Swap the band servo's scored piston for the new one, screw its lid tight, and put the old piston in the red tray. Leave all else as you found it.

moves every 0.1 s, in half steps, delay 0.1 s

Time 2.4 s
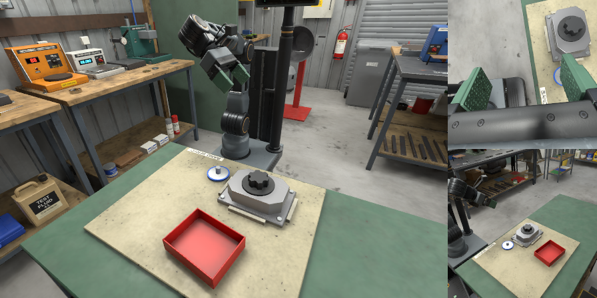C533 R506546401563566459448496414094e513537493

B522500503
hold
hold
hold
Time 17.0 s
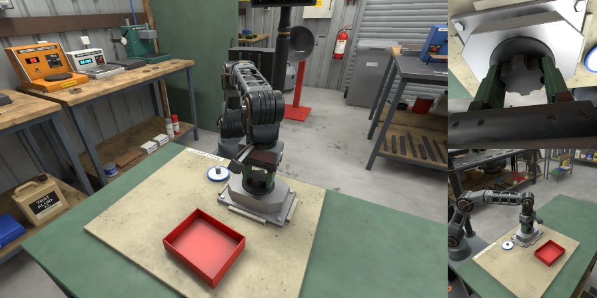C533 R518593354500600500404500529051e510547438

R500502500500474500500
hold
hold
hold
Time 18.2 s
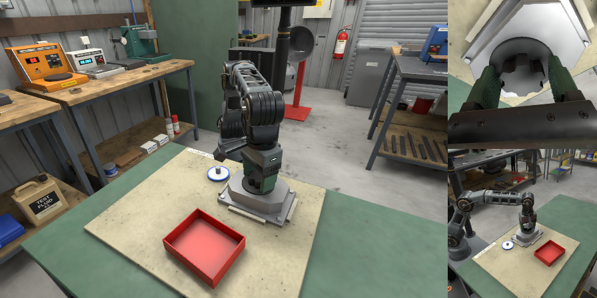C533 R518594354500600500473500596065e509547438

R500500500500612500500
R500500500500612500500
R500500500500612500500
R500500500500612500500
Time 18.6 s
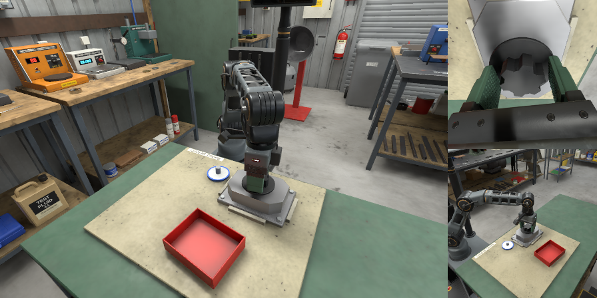C533 R518594354500600500553500585065e510547438

R500500500500612500500
R500498500500614500500
R500500500500614500500
R500500500500612500500
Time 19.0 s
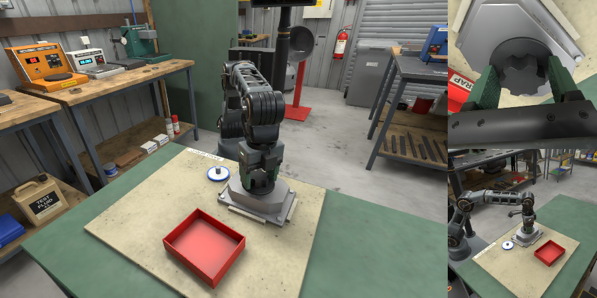C533 R518594354500600500599500517065e510547438

R500500500499612498500
R500500500499612498500
R498500501500612500500
R500500500500612500500
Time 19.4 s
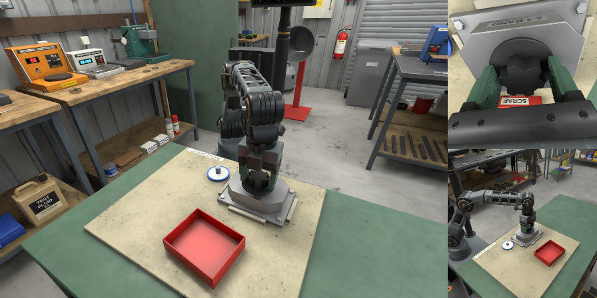C533 R518594354500600500579500438065e509547438

R500500500500612500500
R500500500500612500500
R500500500500614500500
R500500500500612500500
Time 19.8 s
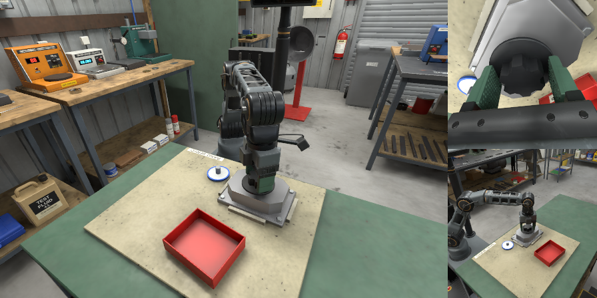C533 R518594354500600500507500400065e510547438

R500500500500610500500
R500500500498596501500
R500498500498576501500
R500498500500544500500
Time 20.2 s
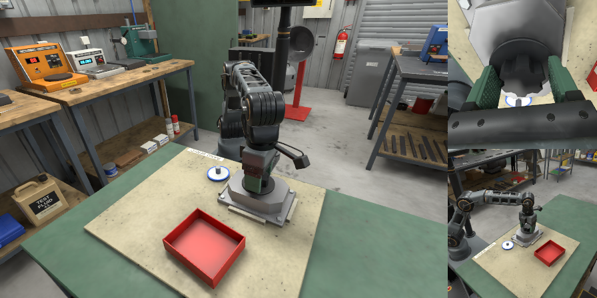C533 R518594354500600500440500420065e510547438

hold
R500500500500502500500
hold
R500500500500500500460
R500500500500500500460
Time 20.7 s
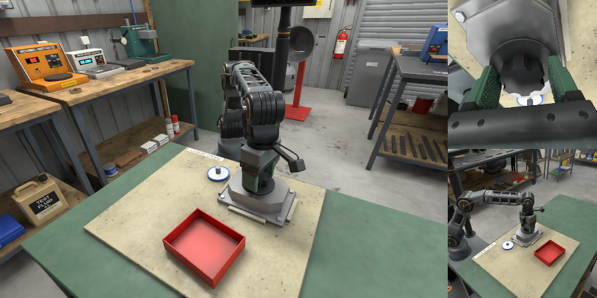C533 R518594354500600500435500424065e510547438

R500500500500500500460
hold
R498500501500500500460
R498500501500500500490
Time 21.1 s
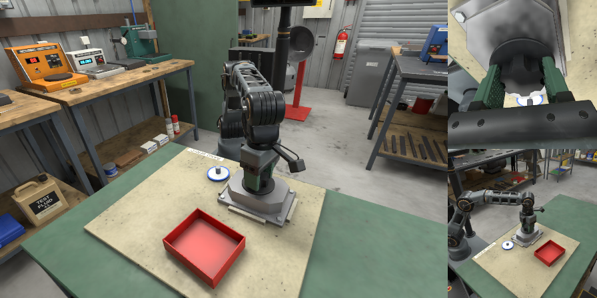C533 R518594354500600500435500424051e510547438

R498500501500492500490
R500500500500454500490
R500500500500412500500
R500500500500392500500
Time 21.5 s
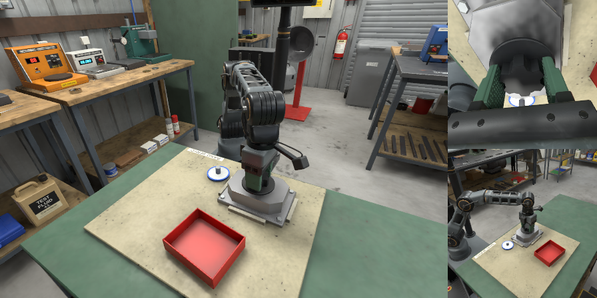C533 R518593354500600500463500407051e510547438

R500500500500388500500
R498500501500386500500
R498500501500388500500
R500500500500388500500
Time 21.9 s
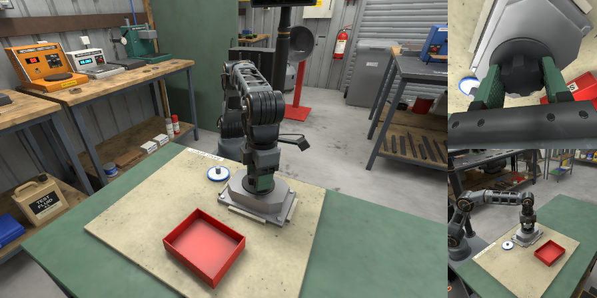C533 R518593354500600500545500410051e510547439

R500500500501388502500
R500500500501388502500
R500500500501388502500
R500500500501386502500
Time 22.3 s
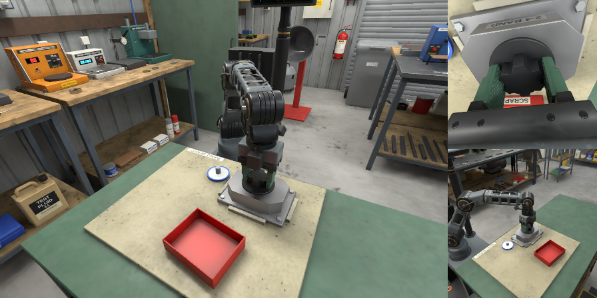C533 R518593354500600500596499473051e509547439

R500500500501386502500
R500500500501388502500
R500500500501388502500
R500500500498388501500
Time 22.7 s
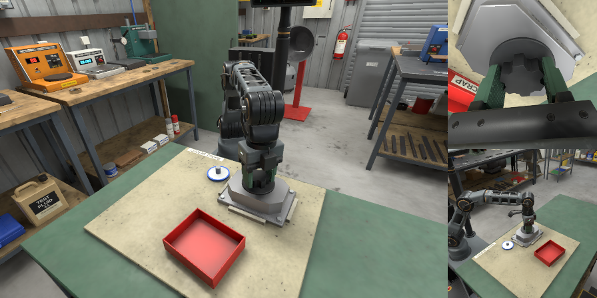C533 R518593354500600500584500554051e510547438

R500500500498388501500
R500500500500388500500
R500500500500388500500
R500500500500388500500
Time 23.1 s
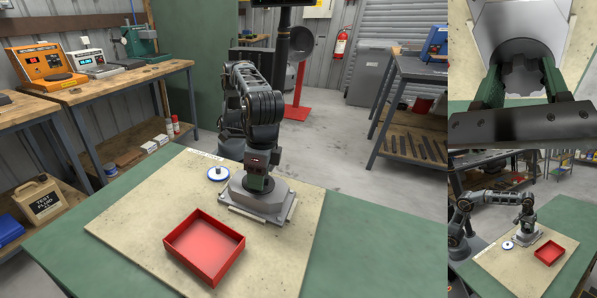C533 R518593354500600500517500599051e509547438

R500500500500388500500
R500500500500386500500
R500500500500386500500
R500500500500388500500
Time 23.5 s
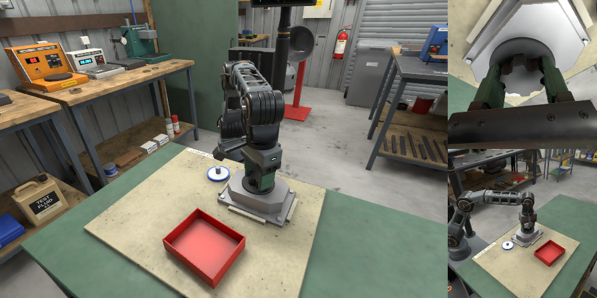C533 R518593354500600500438500578051e509547438

R500500500500396500514
R500500500500434500500
R500500500500476500500
hold
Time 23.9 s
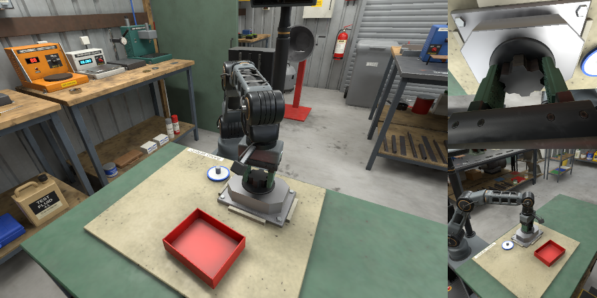C533 R518593354500600500408500538058e510547438

hold
hold
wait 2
R500500500500540500500
R500500500500580500500
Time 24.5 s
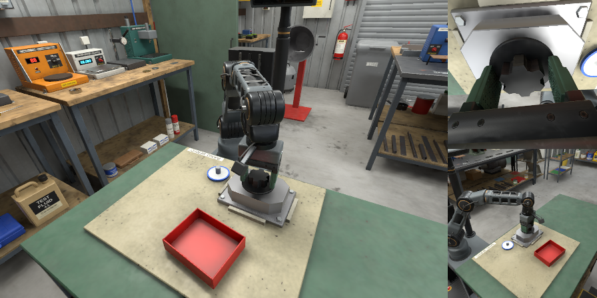C533 R518593354500600500409500541065e510547438

R500500500500602500500
R500500500500608500500
R500500500498612501500
R500500500500612500500
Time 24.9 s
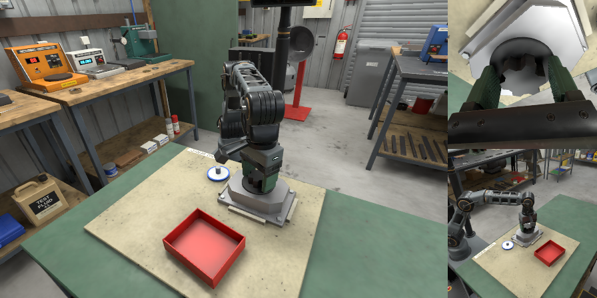C533 R518593354500600500463500593065e510547438

R501500502500612500500
R498500501500612500500
R500498500500614500500
R500498500500612500500
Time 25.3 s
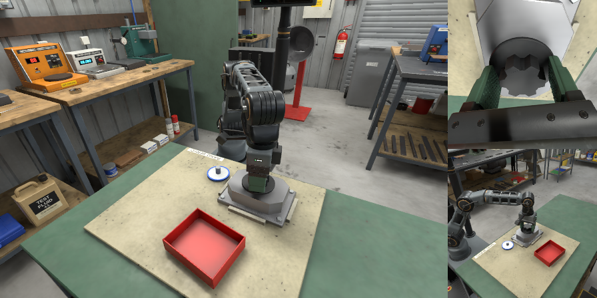C533 R518593354500600500534500594065e510547438

R500500500500612500500
R500500500500612500500
R500500500500612500500
R500500500500614500500
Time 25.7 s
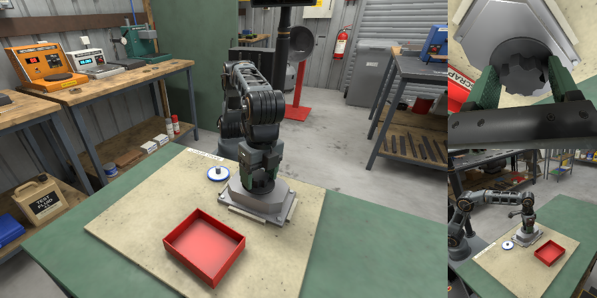C533 R518593354500600500596500528065e510547438

R500500500497614499500
R500500500497612499500
R498498501500612500500
R500500500502612499500
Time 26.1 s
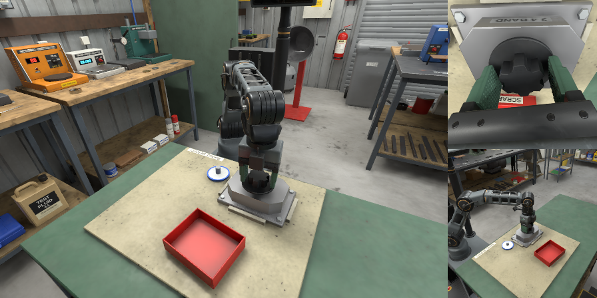C533 R518593354500600499585500447065e510547438

R500500500500612500500
R500500500500612500500
R500498500500612500500
R500500500500614500500
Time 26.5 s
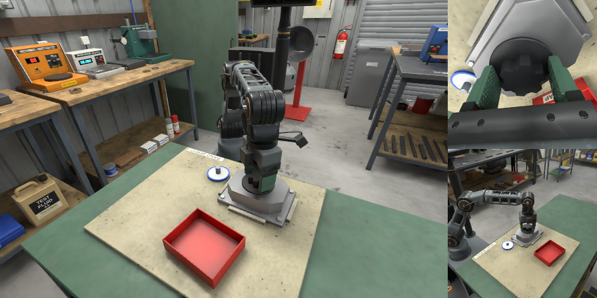C533 R518593354500600500518500402065e510547438

R500500500498614501500
R500500500498610501500
R500500500499596498500
R500500500499576498500
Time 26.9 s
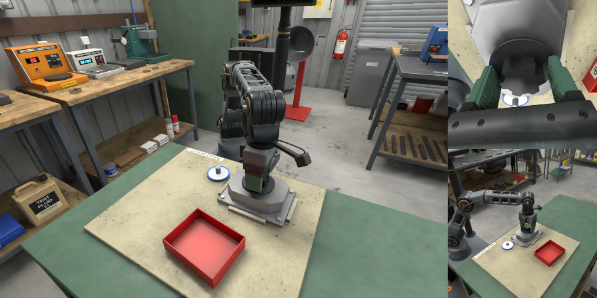C533 R518593354500600500440500420065e510547438

R498498501500544500500
hold
R500500500
R500500500500498500460
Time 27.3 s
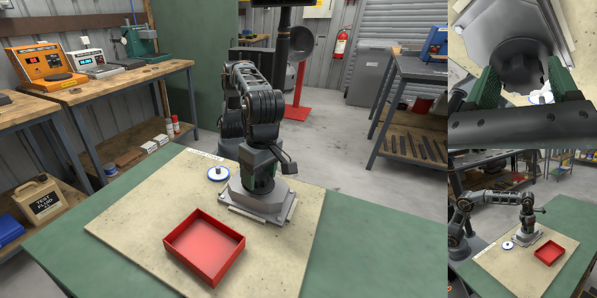C533 R518593354500600500420500440065e510547438

R500500500500500500460
R500500500500500500460
R500500500500500500460
R500500500500500500460
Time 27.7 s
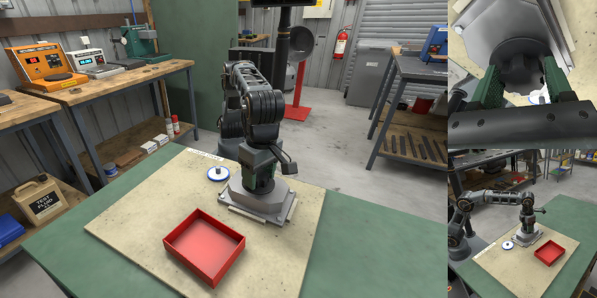C533 R518593354500600500420500439051e510547438

R500500500500500500490
R500500500500500500490
R500500500500500500490
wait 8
R500500500500466500500
R500500500500432500500
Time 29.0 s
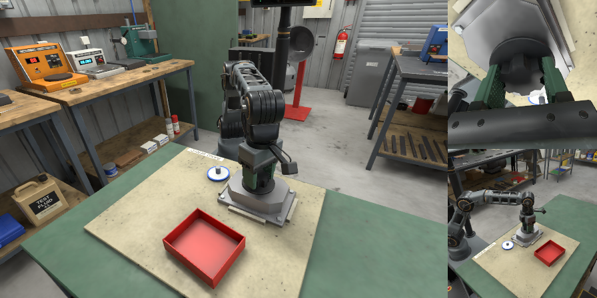C533 R518593354500600500427500432051e510547438

R500500500500410500500
R500500500500398500500
R500500500500392500500
R500500500500392500500
